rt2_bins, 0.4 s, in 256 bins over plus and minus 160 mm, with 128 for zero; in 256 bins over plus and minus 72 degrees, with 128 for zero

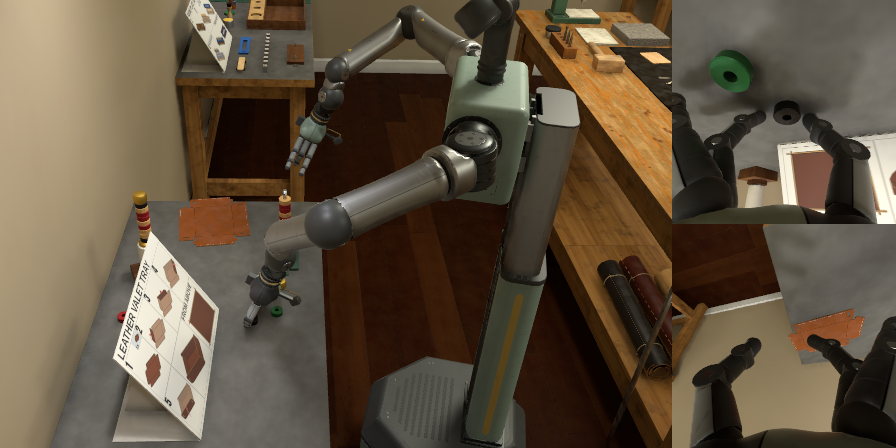R 588 -287 184, 41 4 -91, -9 100 0, 53, tips 0 -36 145, 23 103 129, 0 35 146, -23 101 131. L 564 279 22, 34 -3 -94, 10 99 1, 42, tips 0 31 145, 23 -102 129, 0 -29 147, -23 -103 129. Base. Camera 114 1545 1291, 15 -80 -59, -98 -21 4

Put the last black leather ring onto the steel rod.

0 128 128 128 128 128 128 145 128 128 128 128 128 128 128 128 128 128 128 128 128 128 124 128 128 130 201 128 123 128 128 128 128 128 133 128 128 128 128 128 128 128
